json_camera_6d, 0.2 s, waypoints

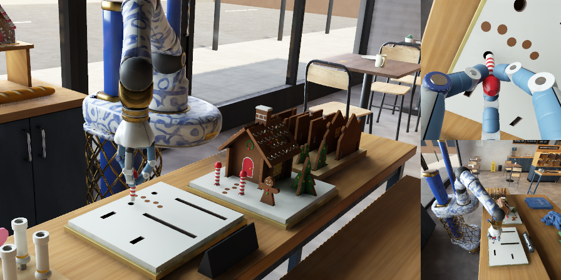R -180 91 1173, -8 93 35, 79 28 -55, 7, tips 0 -11 146, 10 6 147, -10 6 146. Base. Camera 573, 6 -94 -33
{"arm": {"position": [-0.180, 0.091, 1.173], "rotation": [0.613, -0.235, 0.755, 0.786, 0.277, -0.552], "gripper": 0.007, "thumb": [0.000, -0.011, 0.146], "index": [0.010, 0.006, 0.147], "middle": [-0.010, 0.006, 0.146]}, "base": [0.000, 0.000, 0.000]}

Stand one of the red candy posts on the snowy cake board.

{"arm": {"position": [-0.182, 0.092, 1.173], "rotation": [0.613, -0.238, 0.754, 0.789, 0.247, -0.563], "gripper": 0.000, "thumb": [0.000, -0.003, 0.142], "index": [-0.001, -0.001, 0.140], "middle": [0.001, -0.001, 0.140]}, "base": [0.000, 0.000, 0.000]}
